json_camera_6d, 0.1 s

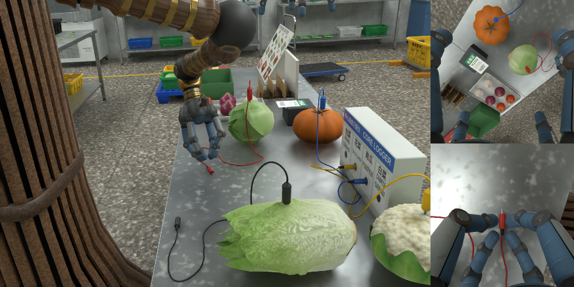R -24 35 1191, 24 96 -11, -85 26 46, 23, tips 0 -22 178, 21 0 177, 0 21 177, -21 0 177. L 259 -432 1216, 5 91 41, -5 41 -91, 195, tips 0 110 179, 110 0 179, 0 -110 179, -110 0 179. Camera 571, -5 -91 -41
{"right": {"position": [-0.024, 0.035, 1.191], "rotation": [-0.469, 0.012, -0.883, -0.850, 0.264, 0.456], "gripper": 0.023, "thumb": [0.000, -0.022, 0.178], "index": [0.021, 0.000, 0.177], "middle": [0.000, 0.021, 0.177], "ring": [-0.021, 0.000, 0.177]}, "left": {"position": [0.259, -0.432, 1.216], "rotation": [0.997, -0.026, -0.068, -0.051, 0.408, -0.912], "gripper": 0.195, "thumb": [0.000, 0.110, 0.179], "index": [0.110, 0.000, 0.179], "middle": [0.000, -0.110, 0.179], "ring": [-0.110, 0.000, 0.179]}}

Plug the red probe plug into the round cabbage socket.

{"right": {"position": [-0.018, 0.058, 1.187], "rotation": [-0.462, 0.008, -0.887, -0.856, 0.259, 0.448], "gripper": 0.016, "thumb": [0.000, -0.019, 0.177], "index": [0.017, 0.000, 0.175], "middle": [0.000, 0.017, 0.175], "ring": [-0.017, 0.000, 0.175]}, "left": {"position": [0.259, -0.432, 1.216], "rotation": [0.997, -0.025, -0.067, -0.051, 0.408, -0.912], "gripper": 0.195, "thumb": [0.000, 0.110, 0.179], "index": [0.110, 0.000, 0.179], "middle": [0.000, -0.110, 0.179], "ring": [-0.110, 0.000, 0.179]}}
